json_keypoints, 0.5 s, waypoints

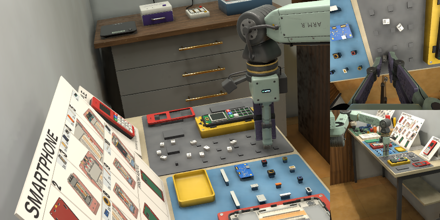R 608 70 796, 0 0 -100, -10 -99 0, 15. Base. Camera 801 934 1259, 2 -92 -39, -99 4 -14
{"arm": {"points": [608.7, 70.2, 915.6, 610.2, 87.7, 795.6, 606.7, 52.6, 795.6]}, "base": [0.0, 0.0, 0.000]}

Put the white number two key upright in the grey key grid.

{"arm": {"points": [608.6, 70.2, 903.2, 610.0, 87.8, 783.2, 606.7, 52.6, 783.2]}, "base": [-0.1, 0.0, 0.000]}
